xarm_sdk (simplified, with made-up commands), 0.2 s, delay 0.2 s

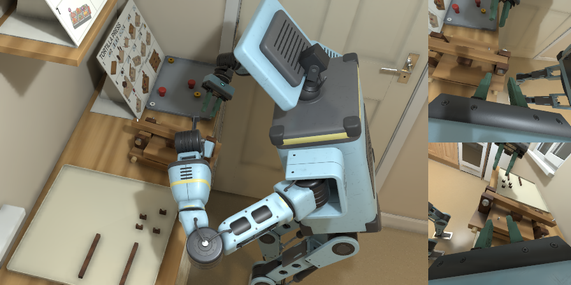R 397 -156 138, 16 88 -45, 83 13 54, 30. L 390 51 163, -10 -67 -74, -99 15 -1, 36. Base. Camera 266 1234 1380, 5 -71 -71, -98 -17 10
right.set_servo_cartesian([397.0, -155.9, 138.5, 129.8, -44.9, 139.2])
right.set_gripper_position(229)
left.set_servo_cartesian([389.7, 51.3, 163.3, -179.6, -42.3, -98.7])
left.set_gripper_position(280)
base.move(0.0, 0.0, 0.0)

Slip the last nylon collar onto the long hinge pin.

right.set_servo_cartesian([426.1, -192.0, 165.8, 137.9, -17.7, 150.4])
left.set_servo_cartesian([389.8, 51.3, 162.9, -179.6, -42.3, -98.7])
base.move(0.0, -0.1, 0.0)
